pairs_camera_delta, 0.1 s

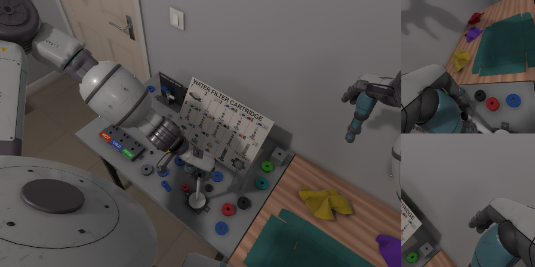R 403 -47 674, -4 59 81, 31 -76 57, 119, tips 21 -14 152, 30 130 154, 6 130 155. L -4 156 904, -6 59 81, -100 -6 -3, 0, tips 21 -43 153, 26 -73 155, 9 -54 81. Base. Camera 1063, 4 -59 -81

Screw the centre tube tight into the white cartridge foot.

R: position x=+0 y=+0 z=+0 | L: position x=+0 y=+0 z=+0 rotation rx=+0.1 ry=-1.6 rz=-2.2 grip=-1 thumb thumb_x=+0 thumb_y=+0 thumb_z=-1 index index_x=+0 index_y=+0 index_z=+0 middle middle_x=+0 middle_y=+0 middle_z=+0 | base forward=+0 left=+0 turn_left=+0.0
